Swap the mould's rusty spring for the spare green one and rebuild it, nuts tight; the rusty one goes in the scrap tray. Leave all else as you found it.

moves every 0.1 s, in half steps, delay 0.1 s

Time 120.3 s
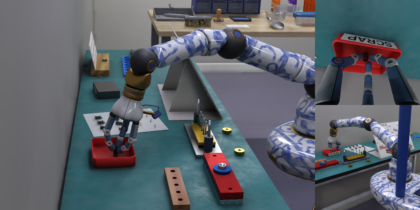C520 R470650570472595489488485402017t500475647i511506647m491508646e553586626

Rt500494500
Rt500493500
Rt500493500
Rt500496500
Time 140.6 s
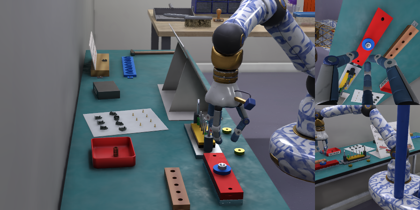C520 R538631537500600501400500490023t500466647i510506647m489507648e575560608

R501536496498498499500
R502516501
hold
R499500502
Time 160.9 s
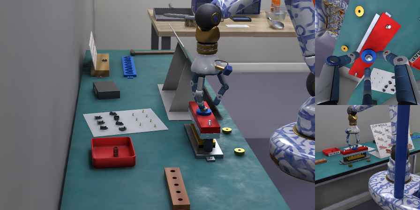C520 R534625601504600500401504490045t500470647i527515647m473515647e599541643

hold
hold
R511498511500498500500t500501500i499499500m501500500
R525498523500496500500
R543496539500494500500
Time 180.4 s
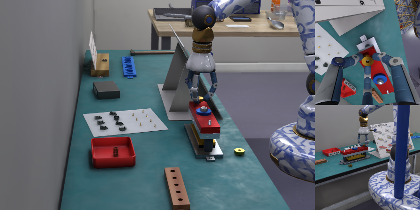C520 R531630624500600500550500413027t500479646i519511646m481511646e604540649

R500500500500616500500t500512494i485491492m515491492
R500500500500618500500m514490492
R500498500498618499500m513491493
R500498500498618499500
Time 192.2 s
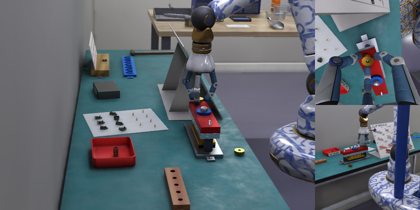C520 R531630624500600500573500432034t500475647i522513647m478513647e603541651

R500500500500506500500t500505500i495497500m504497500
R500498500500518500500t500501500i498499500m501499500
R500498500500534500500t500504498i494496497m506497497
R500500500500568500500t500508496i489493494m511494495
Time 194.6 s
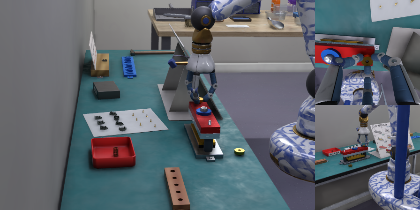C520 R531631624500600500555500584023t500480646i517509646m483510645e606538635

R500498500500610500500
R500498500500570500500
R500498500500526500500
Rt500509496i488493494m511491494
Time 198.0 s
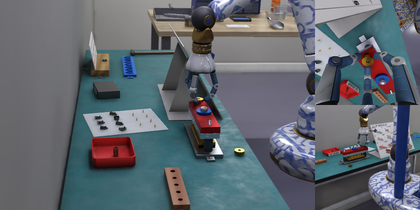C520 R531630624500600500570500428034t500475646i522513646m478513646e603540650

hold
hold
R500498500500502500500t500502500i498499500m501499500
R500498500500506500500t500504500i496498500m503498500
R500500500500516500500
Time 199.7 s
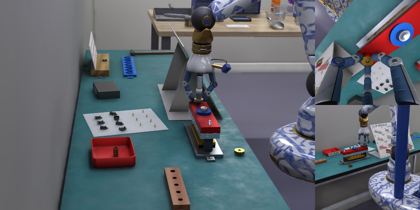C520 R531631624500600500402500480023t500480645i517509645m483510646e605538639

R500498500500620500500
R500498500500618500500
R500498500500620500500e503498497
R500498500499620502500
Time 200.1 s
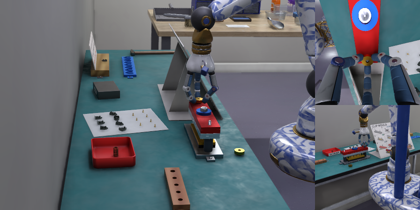C520 R531631624500600500430500572023t500480645i517509645m483510645e606538637

R500498500499620502500
R500498500500620500500
R500498500498620499500t500511495i487492493
R500498500498620501500
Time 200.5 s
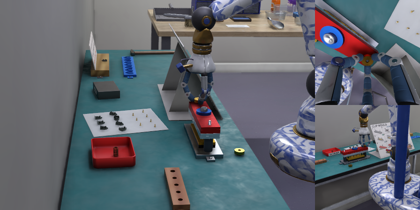C520 R531631624500600500502500600023t500480646i517509645m483510645e606538635

R500498500500620500500
R500498500500620500500
R500498500500610500500
R500498500500570500500
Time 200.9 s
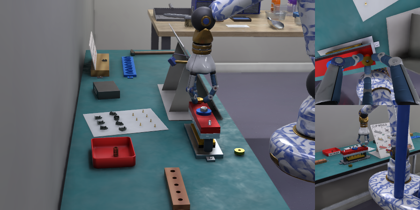C520 R531631624500600500578500562023t500480646i517509645m483510645e607537634

R499498502500526500500
R499498502t500509496i489493495m509492495
Rt500507497i492495496m507494496
Rt500506498i493496497m506495497
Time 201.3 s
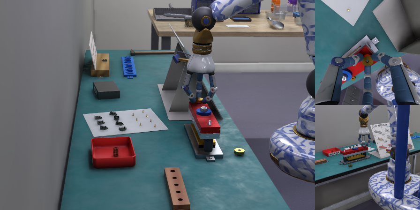C520 R531631624500600500590500544024t500480646i517509645m482510646e607537633

Rt500502499i498498499m503498499
R500498500500494500500t500499500i501500500m501500500
R500498500500484500500m500501500
R500500500500466500500t500499500i502501500m499501500
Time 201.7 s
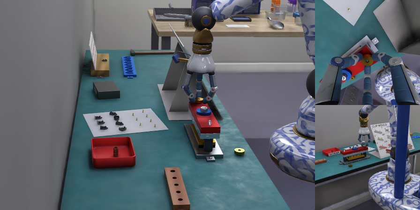C520 R531631624500600500587500549027t500478646i519510646m481511646e607537634

R500500500502432501500t500499500
R500500500502398501500m499501499e499500512
R500498500500384500500
R499500502500380500500
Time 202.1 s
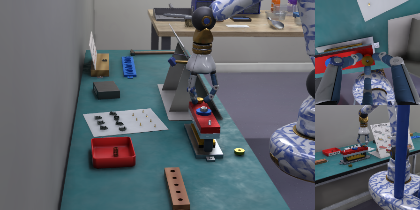C520 R531631624500600500538500592029t500477646i520511646m481512645e606537635

R500500500500380500500
R500500500500382500500t500499500m499500501
R500500500502380501500i501501500
R500500500502382501500t500499500m499500501
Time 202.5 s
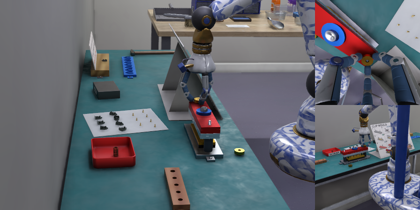C520 R531631624500600500452500588031t500477646i520511646m480512646e606537637

R500498500501380498500t500499500i502501500m499500500
R500498500501380498500t500499500e496502515
R500500500500380500500t500499500i501501500
R500500500500382500500i501501501
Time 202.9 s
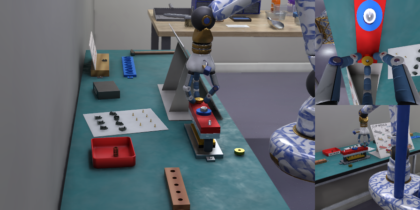C520 R531631624500600500400500506033t500475646i522512646m479512646e606538639

R500500500502380501500m499501501
R500500500502380501500
R500500500500380500500
R500500500501380498500e495504519
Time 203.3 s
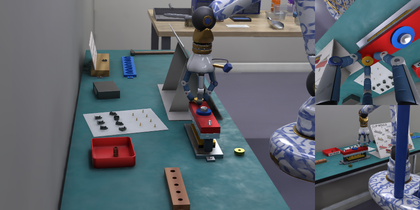C520 R531631624500600500433500425035t500475646i523513647m478513647e605538641

R500500500502382501500
R500498500500382500500
R500498500500382500500
R499500502502380501500e495506526
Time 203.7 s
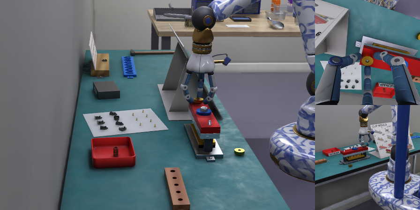C520 R531630624500600500517500401035t500475646i523513647m478513647e605539645

R500500500502380501500
R500500500500390500500
R500500500500430500500
R500500500500474500500
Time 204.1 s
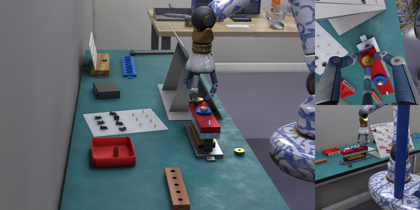C520 R531630624500600500573500431035t500475646i523513647m478513647e604540650

hold
hold
R502500501500502500500t500502501i497499500m503498500
R502500501500506500500t500504501i495498500m505497500
R500498500500518500500t500504500i495497500
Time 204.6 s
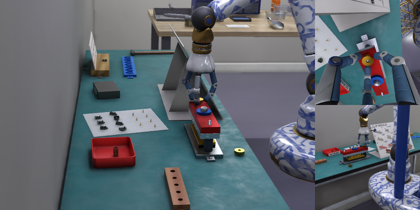C520 R531631624500600500572500431033t500476647i521512647m479512647e604540650

R500498500500534500500t500503499i497498499m504498499
R500500500500568500500t500509497i489494495m511493495
R500500500500602500500t500513494i483490490m517489490
R500500500500616500500t500517492i479488488m521486487
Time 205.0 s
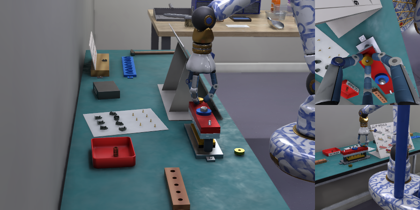C520 R531631624500600500541500409024t500480646i517510646m483512647e604539646

R500500500498618499500
R500498500498620499500m519485488
R500498500500618500500i481489489
R499498502500618500500i481490489m518485488
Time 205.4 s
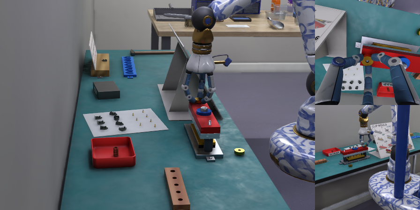C520 R531631624500600500445500417022t500481646i517509646m485512646e605538642

R499498502500618500500
R502498501500620500500m517485489e502498494
R502498501500620500500
R502498501498620501500t500513494i484493492m513485491
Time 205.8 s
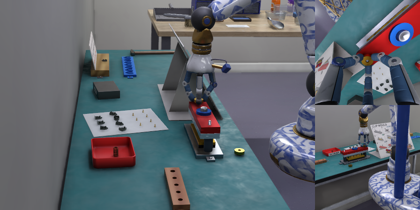C520 R531631624500600501402500480022t500481646i517508646m485512646e605538640

R500498500498620501500t500514493i481493490m514483490
R500498500500620500500t500515492i479493489m513482489
R500500500500484500500i478495490m512480490
Ri477497490m510479490
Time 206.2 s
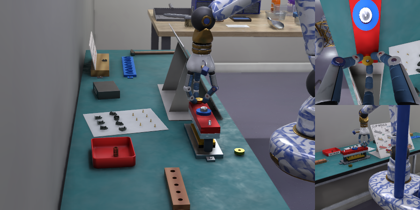C520 R531631624500600500408500540023t500480646i519507646m486513646e606538638

hold
R502500501500500500500i481493490m515482489
hold
R501500502500504500500t500518491i479491488m519481486
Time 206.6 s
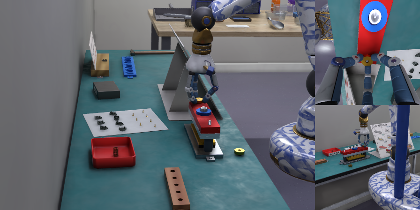C520 R531631624500600500404500528022t500480646i516509646m484511646e606538638

R501500502500536500500i478491488m519480486
R501500502500568500500t500519491
R502500501500554500500m518479486
R498500499500522500500t500518491i474494486m518484487
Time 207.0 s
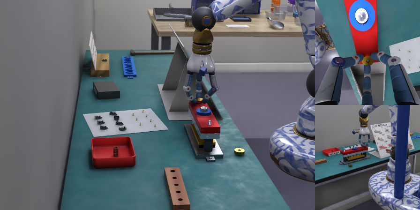C520 R532631624500600500419500558022t500481646i519506646m484507646e606537637

Rt500517491i474496487m517486488
Rt500516492i475498488m516487489
Rt500513494i480496491m513489492
Rt500505498i492499497m505496497
R498500501500498500500t500499500i501500500m501500500
R499500502500496500500t500499500i501501500m499500500
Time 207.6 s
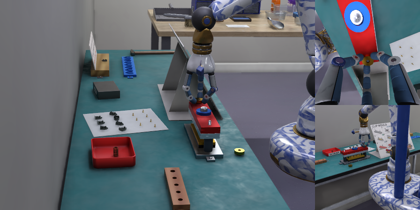C520 R531631624500600500419500559025t500479646i520506646m482508646e606538637

R500498500500496500500t500499500i502501500m499500500
R501484496t500499500i502502500m498501500
R505470489500494500500t500495500i504504500m495503500
R522466465500462500500t500492500i505506500m493505500
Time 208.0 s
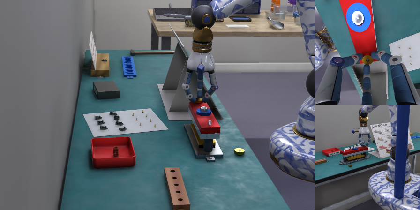C520 R532627623500600500417500556030t500477646i523508646m480509646e607537637

R540472438500420500500t500494500i503506500m495505500
R553482421500396500500
R557494414500388500500i500503500
R558500412501386498500
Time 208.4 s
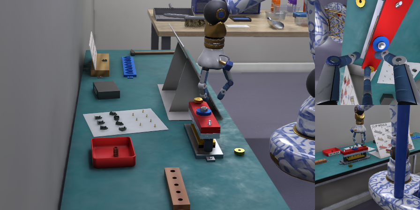C520 R542623608499600500401499489041t500471646i525514646m475514646e616535632

R556500410501388498500
R556502410500386500500
R557508414500386500500
R546534430501386498500
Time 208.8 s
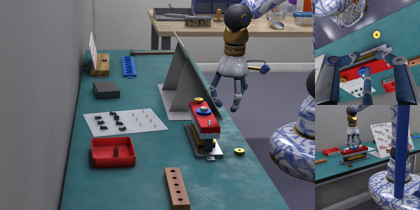C520 R554624588499600501442500418042t500471646i525514646m475514646e620534628

R533566449501386498500e457506505
R516586471499398498500e440512513
R505588491498414499500e436516513
R501570498498448499500
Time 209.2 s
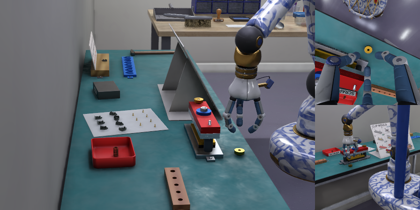C520 R559641581500600501516501401042t500471646i525514646m475514646e608537630

R500546500498482499500
R500524500499498502500
R500508500499500502500
hold
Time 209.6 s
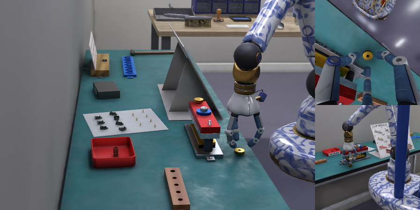C520 R559648581500600500524500403042t500471646i525514646m475514646e603538630

hold
R500512500t500501500i499499500m501499500
R500526500t500502499i497498499m503498499
R500530500t500509497i489494496m511494496
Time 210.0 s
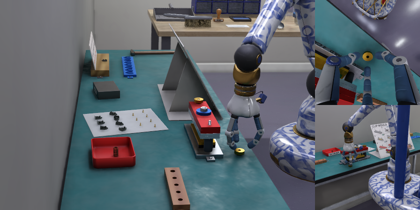C520 R559651581500600500524500403040t500472646i524514646m476514646e601539630

R501526498t500502499i497499499m503499499
R500516500t500507498i491495497m510495497
Rt500496503i505503503m494503503
Rt500496502
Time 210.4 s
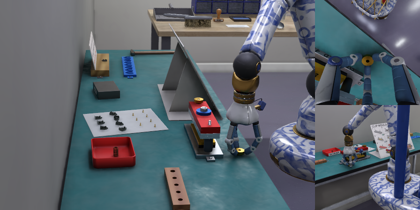C520 R559654581500600500524500403027t500477645i518510644m482510645e599540630

Rt500495502i507504503m493504503
Rt500502501i499500501m501500501
Rt500505500i495497500m505498500
Rt500506500
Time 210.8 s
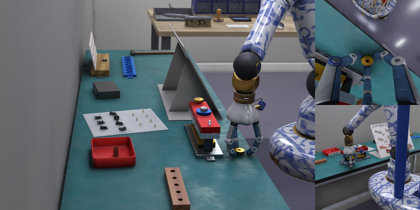C520 R559654581500600500524500403031t500477647i520512647m479512647e599540630

Rt500503499i497498499
Rt500505498i495497497m506496497
Rt500509497i489494495m511493495
Rt500513495i484491492m516490492
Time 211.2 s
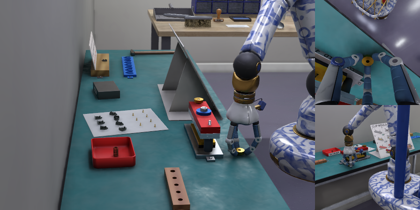C520 R559654581500600500524500403024t500480646i517510646m483510646e599540630

Rt500513495i484491492
R500496500m515492492
R500484500
R500468500i485490492m515493492
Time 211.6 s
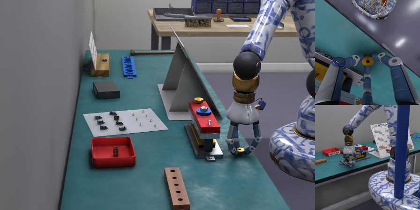C520 R559652581500600500524500403023t500481646i517510646m483509646e600540630

R500448500502492501500
R500434500502478501500
R502432501500446500500
R500434500501414498500
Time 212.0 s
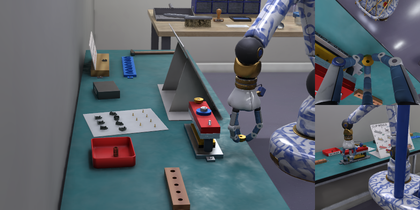C520 R559640581499600500543500410023t500481646i517510646m484510646e609536631

R494436498501398498500
R486438498501394498500
R469448498500394500500e480506521
R455460496500394500500
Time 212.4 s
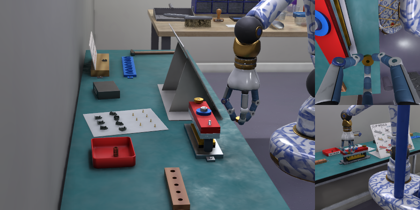C520 R554626580500600500597500475023t500481646i517510646m484510646e611536633

R443478497500396500500
R437490495502394501500
R435496494500396500500
R437500495500400500500
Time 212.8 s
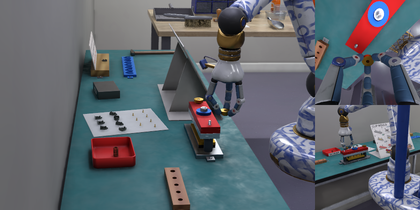C520 R542624579501600500590499543023t500481646i517510646m484510646e593543640

R453508497499424502500e428546528
R471514498499450502500t500512494m514494493e440544531
R487510501499476502500e466526520
hold
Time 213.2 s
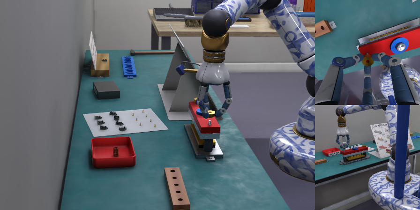C520 R535626579500600500566500575023t500481646i518510646m484510646e581552645

hold
R502500501500500500500
R500500500
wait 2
R501502498500494500500
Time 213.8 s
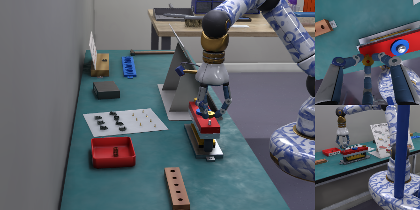C520 R535626579500600500565500576023t500481646i518510646m484510646e580552645

R501504496500488500500e486512506
R501506496500486500500
R500508500500488500500e482518512
R502510501500488500500e482522514
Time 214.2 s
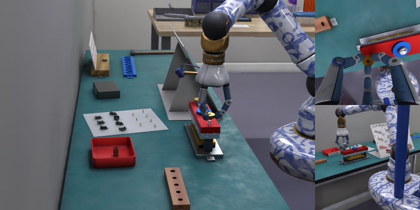C520 R535627578500600500559500581023t500481646i518510646m484510646e577555647

R500512500500488500500e482520512
R500510500500492500500e485516508
R500512500e487514509
R500508500e490510506
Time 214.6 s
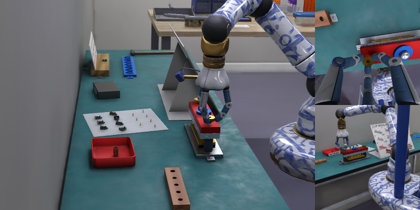C520 R535630578500600500553500585023t500482646i517510646m484511646e574558649

R500500500
hold
hold
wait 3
R498500499500508500500i484491492
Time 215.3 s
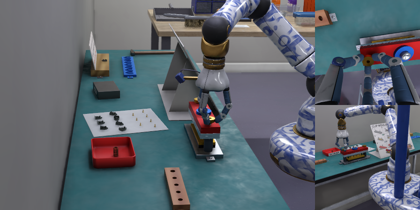C520 R536630578500600500553500585023t500482646i518510646m484510646e574559649

R498500501500548500500
R498500501500594500500
R499500502500616500500
R499500502500620500500
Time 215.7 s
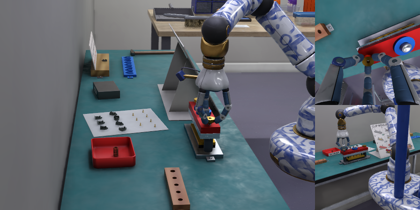C520 R535630578500600501586499551023t500482646i517510646m484511646e579553646

R499500502500620500500
R500500500499618502500
R500500500499618502500
R500500500498620499500
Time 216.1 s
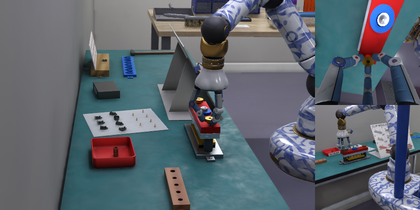C520 R535630579500600501594500465023t500482646i518510646m484511646e586547639

R500500500498618499500
R500500500500618500500
R500500500500620500500
R500502500500620500500e516492481
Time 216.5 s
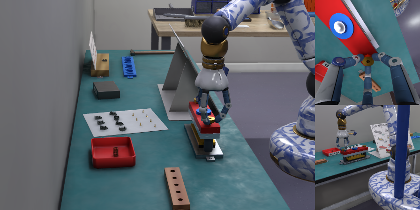C520 R535630579500600500520500402023t500481646i518510646m484511645e591543633

R500502500500618500500t501511495i483492492m513492494
R500500500500620500500
R499500498500620500500
R498502499498620499500t501512495i482492491m513493494
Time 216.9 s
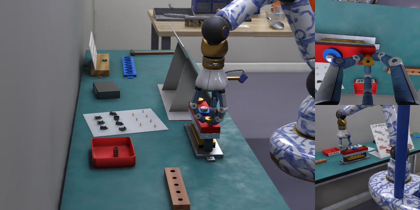C520 R535630579500600500445500416023t500481646i518510646m484510646e594542629

R498502499498620499500
R498502499500620500500t501512495i484493492m512495495
R498502499500620500500
R498502499500620500500t501511495i485494493m511495495
